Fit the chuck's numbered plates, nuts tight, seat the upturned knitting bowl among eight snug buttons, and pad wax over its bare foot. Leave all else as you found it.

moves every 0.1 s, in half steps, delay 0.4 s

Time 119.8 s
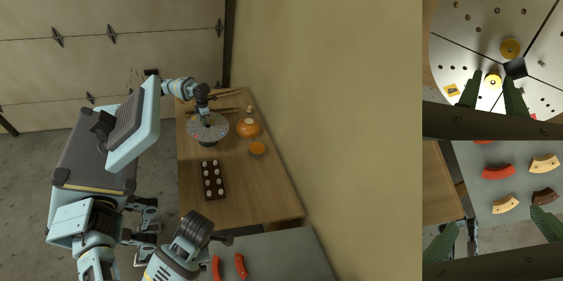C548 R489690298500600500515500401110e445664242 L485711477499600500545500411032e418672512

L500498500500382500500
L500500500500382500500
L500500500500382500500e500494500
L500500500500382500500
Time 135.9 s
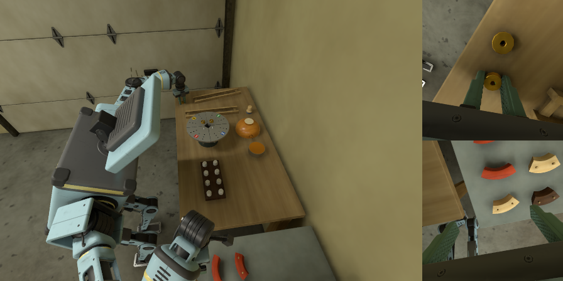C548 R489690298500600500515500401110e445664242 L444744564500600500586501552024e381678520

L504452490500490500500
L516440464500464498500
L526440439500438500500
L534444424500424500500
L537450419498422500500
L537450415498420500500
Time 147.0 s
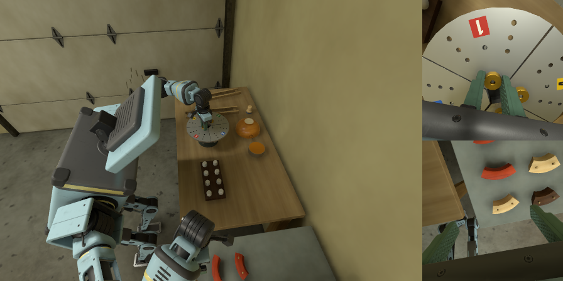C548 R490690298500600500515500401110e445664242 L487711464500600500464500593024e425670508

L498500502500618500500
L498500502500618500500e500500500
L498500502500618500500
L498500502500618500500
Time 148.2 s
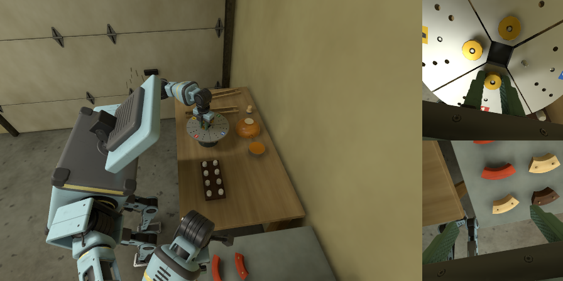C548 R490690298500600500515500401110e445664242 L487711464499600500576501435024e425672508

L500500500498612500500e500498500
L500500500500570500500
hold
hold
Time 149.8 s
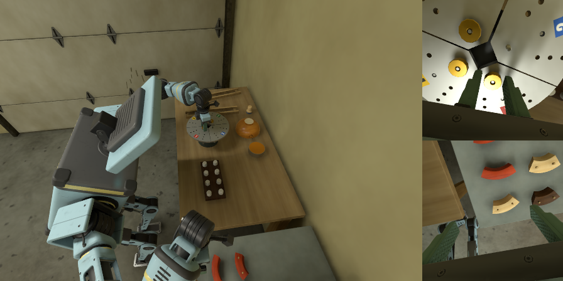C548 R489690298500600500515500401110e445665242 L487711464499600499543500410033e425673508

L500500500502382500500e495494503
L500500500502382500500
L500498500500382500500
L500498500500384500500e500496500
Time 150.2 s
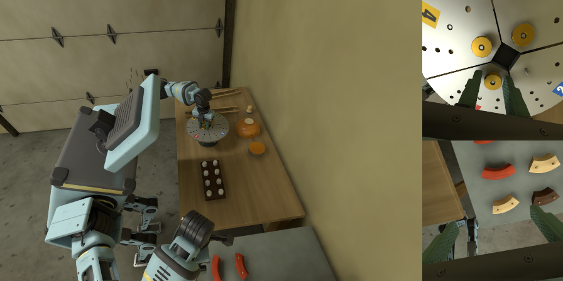C548 R490690298500600500515500401110e445663242 L487711464499600499597501476033e425672508

L500500502500382502500
L500500500500382502500e502494498
L500500498500382500500
L500500500500382500500
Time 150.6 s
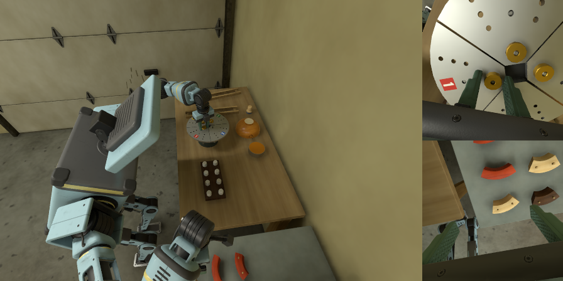C548 R489690298500600500515500401110e445664242 L487711464500600500580501560033e425672508

L500500500500384500500e500494500
L500500500500382500500
L500500500500382500500
L500500500500382500500e500494500
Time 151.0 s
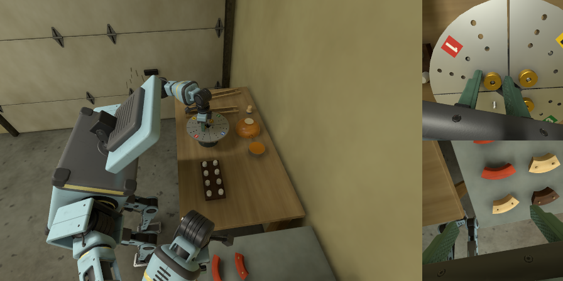C548 R489690298500600500515500401110e445664242 L487711464499600500505500600033e425671508

L500500500500380502500
L500500500500382500500
L500500500500384500500e500492500
L500500500500382500500
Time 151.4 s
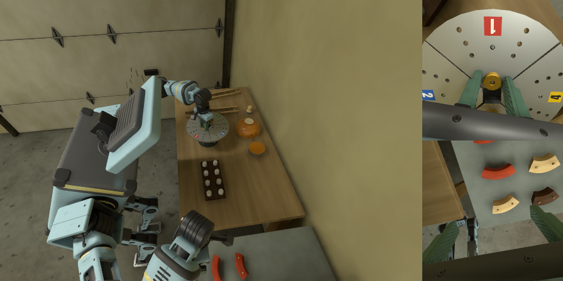C548 R489690298500600500515500401110e445665242 L487711464499600500426500567033e425670508

L500498500500388500467
L500502500500428500500
L500500500500480500500
L500500500500542500500
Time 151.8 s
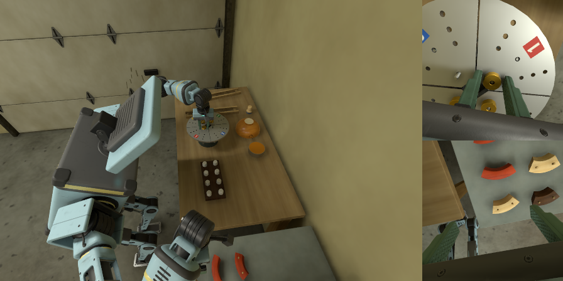C548 R490690298500600500515500401110e445664242 L487711464499600500401499486033e424669508

L500500500500592500500e500500500
L500500500500616500500
L500500500500618500500
L498500500500618500500e498502502
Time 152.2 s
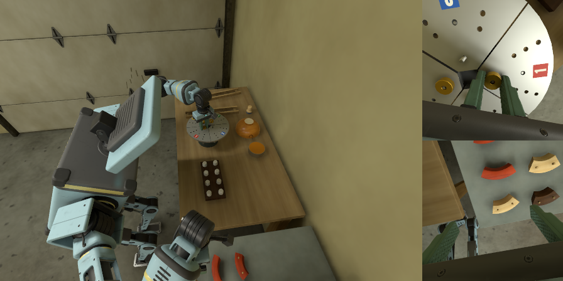C548 R490690298500600500515500401110e445664242 L487711464499600500413499450023e424669508

L498500500500618500500
L498500500498616500500
L498500500498618500500
L498500500498618500500e498500502
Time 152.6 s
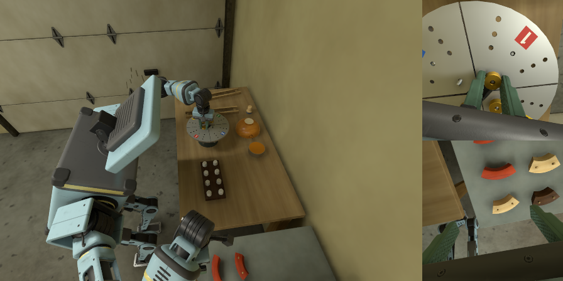C548 R490690298500600500515500401110e445664242 L487711464499600500405499532023e425669508

L498500500498618500500
L498500500498618500500
L498500500498618500500e498502502
L498500500498616500500
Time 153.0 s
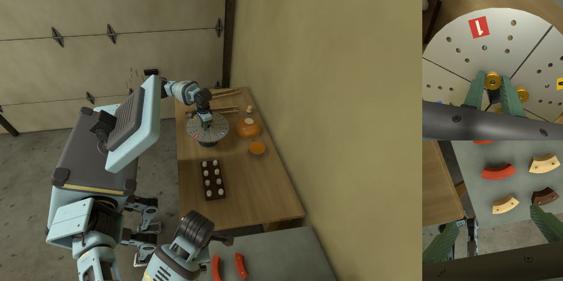C548 R490690298500600500515500401110e445664242 L487711464499600500464500593023e425671508

L498500500498618500500
L498500500498618500500e498502502
L498500500498618500500
L498500502500618500500
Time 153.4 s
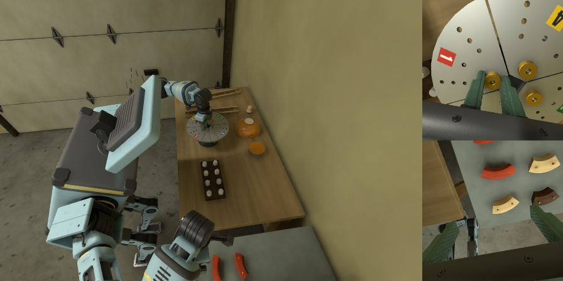C548 R490690298500600500515500401110e445664242 L487711464499600500549500587023e425671508

L498500502500620500500
L498500502500618500500e500502500
L500500502500618500500
L500500502498616500500e500498500
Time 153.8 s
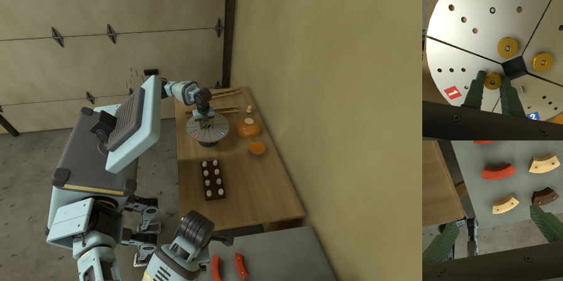C548 R490690298500600500515500401110e445664242 L487711464499600500598501517023e425671508

L500500502498616500500
L500500502498618500500
L500500502498618498500e500502500
L500500500498618498500
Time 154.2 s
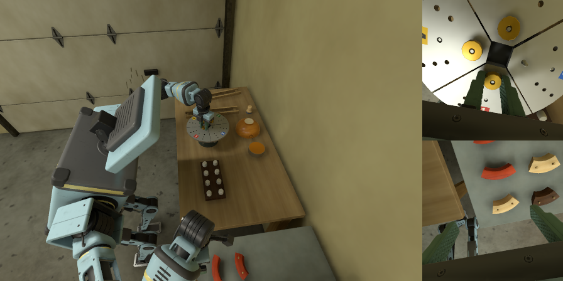C548 R490690298500600500515500401110e445664242 L487711464499600500576501435023e425672508

L500500500498610498500
L500500500500570500500
L500500500500526500500
hold
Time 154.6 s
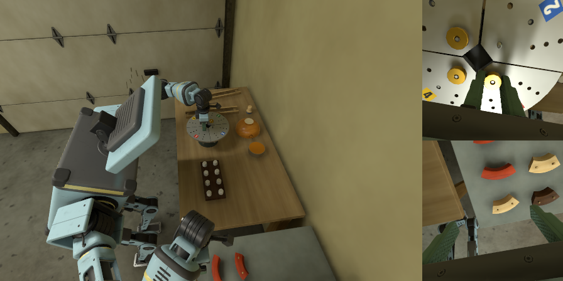C548 R490690298500600500515500401110e445664242 L487711464499600500498500400023e425673508

hold
L500500502500502500510
L500500500500496500509e493492503
L500500500500454500500
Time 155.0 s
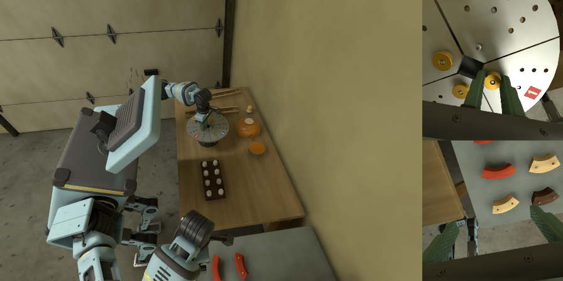C548 R490690298500600500515500401110e445664242 L487711464499600500457500410023e426674508

L500502500500408500500
L498504500500386502500
L500498500500382500500e498492502
L500498500500382500500
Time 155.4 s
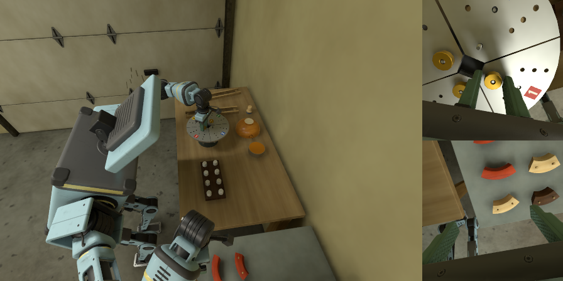C548 R490690299500600500515500401110e445664242 L487711464499600500462500408032e425673508

L500498500500382500500
L500500500500382500500
L500502500500382502500e500494500
L500500500500382502500
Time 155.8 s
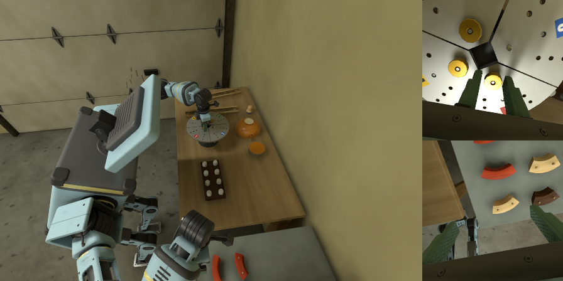C548 R489691298500600500515500401110e445664242 L487712464499600500543500410032e425672508

L500498500502382500500
L500500500500384500500
L500500500500382502500e500496500
L500500500500382502500
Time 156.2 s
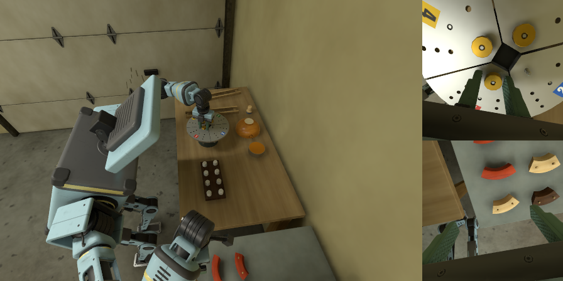C548 R489690298500600500515500401110e445664242 L487712464499600499597501476032e425672508

L500500500500382500500e500494500
L500500500500382500500
L500500500500382500500
L500500500500382502500e498490500
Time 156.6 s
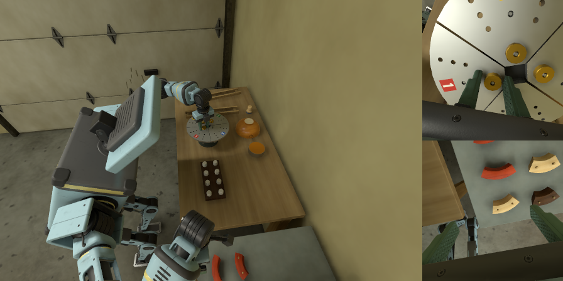C548 R489690298500600500515500401110e445664242 L487711464499600499580501560032e425672508

L500500500500382502500
L500500500500382500500
L500504500500384500500
L500498500500382500500e500494500
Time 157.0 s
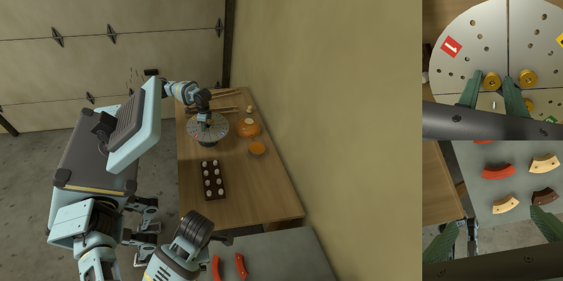C548 R489690298500600500515500401110e445665242 L487712464499600500504500600032e425671508

L500498500500382502500
L500498500500382502500
L500500498500384500500e500494500
L500502500502382500500
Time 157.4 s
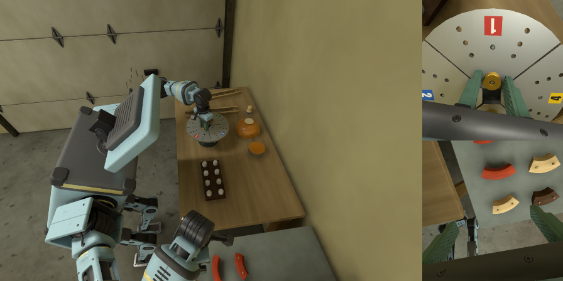C548 R490690298500600500515500401110e445663242 L487712464500600499426500567032e424670508

L500500500500390500467
L500500500500428500500
L500500500500478500500
L500500500500542500500e500496500
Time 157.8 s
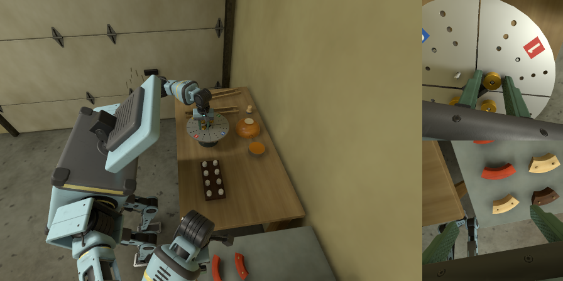C548 R489690298500600500515500401110e445664242 L487712464499600500401499485032e424669508

L500500500500592500500
L500500500500614500500
L500500500500618500500e498502502
L500500500500618500500
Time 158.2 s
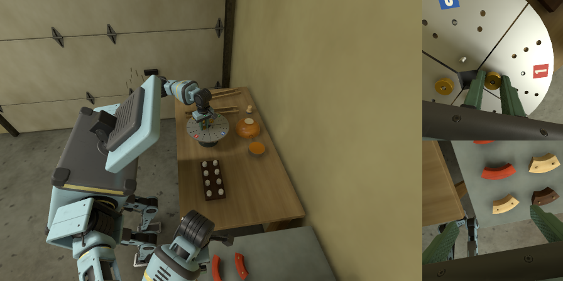C548 R490690298500600500515500401110e445664242 L487711464499600500413499450024e424669508

L500500500500618500500
L500500500498618500500
L498500500498618500500e498500502
L500500500498616498500
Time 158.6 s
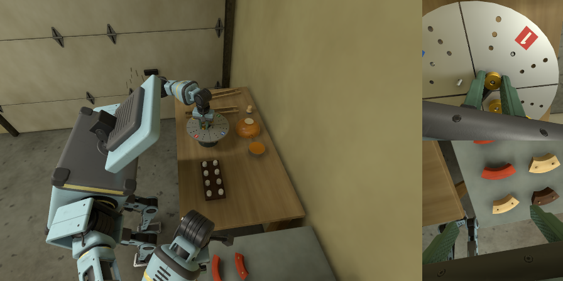C548 R490690298500600500515500401110e445664242 L487712464499600500405499531023e425669508

L500500500498618498500
L500500500498618500500
L500500500500618500500e498500502
L500500500498620500500
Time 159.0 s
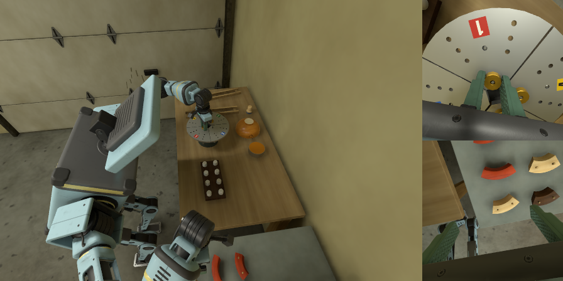C548 R490690298500600500515500401110e445664242 L487712464499600500464500593023e425670508

L498500500498616500500
L498500500498616500500e498502502
L498500500498618500500
L500500500500618500500
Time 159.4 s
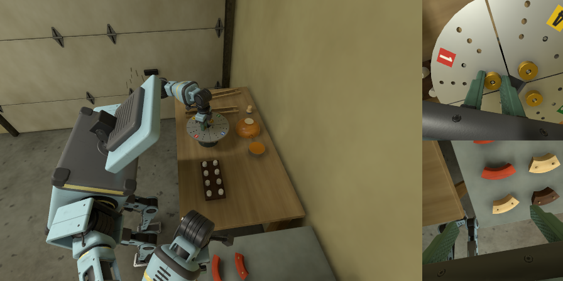C548 R490690298500600500515500401110e445664242 L487712464499600500550501587023e425671508

L500500500500618500500e498502502
L498500500498618500500
L498500500498618500500
L498500500500616500500e498502502
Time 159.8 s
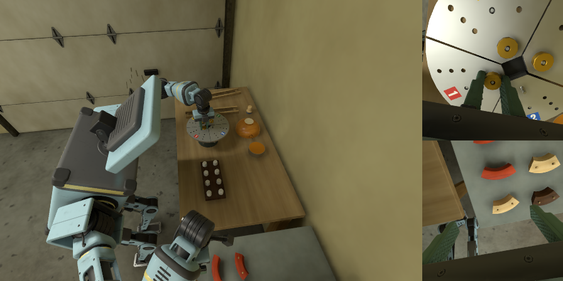C548 R490690298500600500515500401110e445664242 L487712464499600500598501517023e425672508

L500500500500618498500
L500500500498618498500
L498500500498618500500e500500500
L498500500498618500500
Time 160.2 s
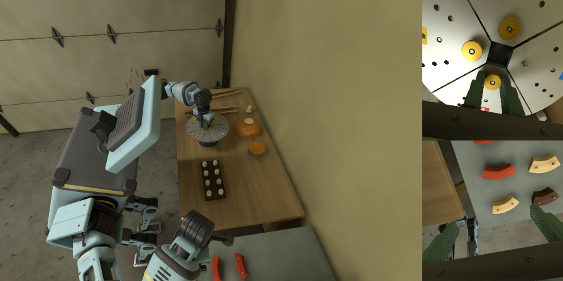C548 R490690298500600500515500401110e445664242 L487712464499600500576501435023e425673508

L498500500498610500500
L498500500498570500500
L498500500498526500500
hold
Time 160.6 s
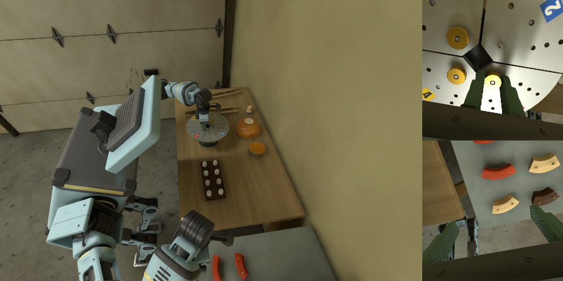C548 R490690298500600500515500401110e445664242 L487712464499600500498500400023e425673508

hold
L498500500500500500510
L498500500500494500509
L500500500498454500500e500494500
